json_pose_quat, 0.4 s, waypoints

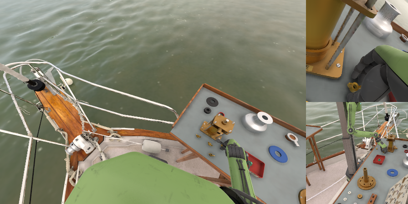R 407 -391 15, 0 0 -100, 78 -62 0, 30, tips 15 24 124, 24 69 126, 6 70 125, -10 40 66. Base. Camera 116 24 772, 52 19 -83, 34 -94 0
{"arm": {"position": [0.407, -0.391, 0.015], "rotation": [0.000, 0.901, 0.434, -0.001], "gripper": 0.030, "thumb": [0.015, 0.024, 0.124], "index": [0.024, 0.069, 0.126], "middle": [0.006, 0.070, 0.125], "ring": [-0.010, 0.040, 0.066]}, "base": [0.000, 0.000, 0.000]}

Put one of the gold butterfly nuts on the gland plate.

{"arm": {"position": [0.407, -0.391, 0.014], "rotation": [0.000, 0.902, 0.433, -0.001], "gripper": 0.020, "thumb": [0.015, 0.029, 0.124], "index": [0.024, 0.063, 0.126], "middle": [0.006, 0.065, 0.125]}}
